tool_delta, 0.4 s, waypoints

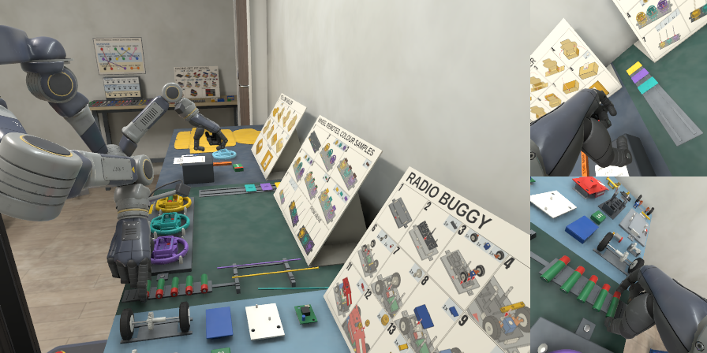R -248 453 609, 0 100 0, 17 0 -99, 29, tips 15 16 124, 15 76 125, 6 44 67, -10 40 59, -21 40 54. L -197 350 1228, 0 100 0, -99 0 -16, 24, tips 16 -20 106, 16 -74 107, 6 -44 74, -10 -40 66, -22 -39 60. Base. Camera 473, -1 34 94, 100 2 0

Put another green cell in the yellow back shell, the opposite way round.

R500498480500500500485t501515497i502485497m500501496r499502497l500501497 L499500500500499500500t500500500i500500500m500500500r500500499l500500500 B500500500
